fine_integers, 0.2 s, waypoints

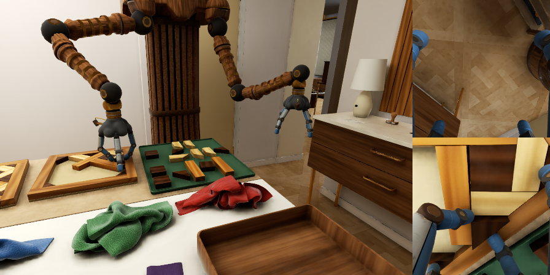R 531 -475 49, 0 0 -100, 7 100 0, 38, tips 0 -29 178, 116 0 177, 0 29 179, -124 0 174. L 680 392 117, 0 0 -100, 0 -100 0, 195, tips 0 110 179, 110 0 179, 0 -110 179, -110 0 179. Base. Camera 1557 -540 466, -85 41 -32, 43 90 1
53108,-47470,4886,-1022,-31369,-25,3794,0,-2883,17839,11555,2,17737,-34,2872,17882,-12374,2,17444,67991,39176,11708,-31407,9,36,19540,0,10975,17884,10973,1,17884,4,-10978,17882,-10979,5,17881,0,0,0

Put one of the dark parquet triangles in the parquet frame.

53078,-47494,4983,-1025,-31363,-27,4017,0,-3075,17837,11544,2,17745,-34,3024,17880,-12502,2,17416,67961,39154,11753,-31421,8,35,19540,0,10975,17884,10973,1,17884,4,-10978,17882,-10979,5,17881,3,15,3
